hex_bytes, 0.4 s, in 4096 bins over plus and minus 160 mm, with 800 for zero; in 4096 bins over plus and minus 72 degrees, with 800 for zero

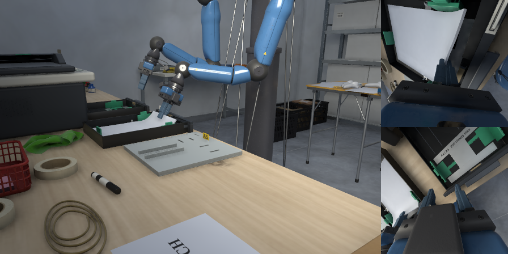R -246 201 1488, -37 92 -14, -8 12 99, 51. L -126 299 1254, -42 86 -28, 72 50 48, 4. Base. Camera 349, 0 27 96, 100 1 0

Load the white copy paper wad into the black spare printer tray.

80080080080080080075B8037B08087FF7FF7FEC35800800800
